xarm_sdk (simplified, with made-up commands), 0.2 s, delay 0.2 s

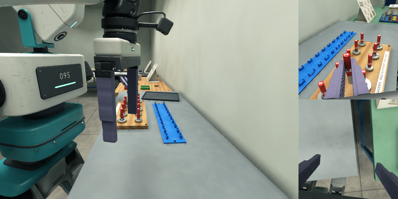R 420 -160 225, 0 0 -100, 0 -100 0, 128. L 199 531 154, 63 -68 -37, -71 -70 7, 14. Base. Camera 533 -454 367, -18 94 -29, 98 19 2
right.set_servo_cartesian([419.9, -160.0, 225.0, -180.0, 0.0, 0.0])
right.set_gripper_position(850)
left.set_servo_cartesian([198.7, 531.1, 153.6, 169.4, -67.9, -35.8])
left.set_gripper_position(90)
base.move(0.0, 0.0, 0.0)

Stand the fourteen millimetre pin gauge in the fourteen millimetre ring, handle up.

right.set_servo_cartesian([419.9, -160.0, 225.5, -180.0, 0.0, 0.0])
left.set_servo_cartesian([172.0, 555.8, 98.5, 178.9, -73.8, -48.8])
left.set_gripper_position(47)
